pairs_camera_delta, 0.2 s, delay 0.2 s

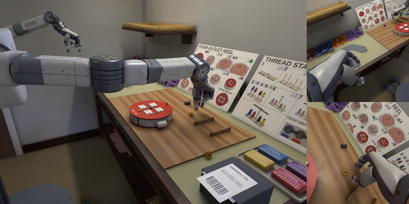R 197 16 887, -1 92 40, 54 -33 77, 30, tips 15 24 124, 23 69 125, 6 70 125, -10 41 66, -22 39 60. L -481 -317 1238, 10 99 3, -95 11 -30, 27, tips 15 -14 124, 21 -77 125, 6 -34 76, -9 -32 67, -20 -34 61. Base. Camera 1225, 0 -92 -39

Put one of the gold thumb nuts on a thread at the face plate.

R: position x=-16 y=+11 z=+8 rotation rx=-0.1 ry=+0.1 rz=+0.0 grip=-1 thumb thumb_x=+0 thumb_y=+0 thumb_z=+0 index index_x=+0 index_y=+0 index_z=+0 middle middle_x=+0 middle_y=+0 middle_z=+0 little little_x=+0 little_y=+0 little_z=+0 | L: position x=+0 y=+0 z=+0 grip=-1 thumb thumb_x=+0 thumb_y=+0 thumb_z=+0 index index_x=+0 index_y=+0 index_z=+0 middle middle_x=+0 middle_y=+0 middle_z=+0 ring ring_x=+0 ring_y=+0 ring_z=+1 little little_x=+1 little_y=+0 little_z=+1 | base forward=+0 left=+0 turn_left=+0.0
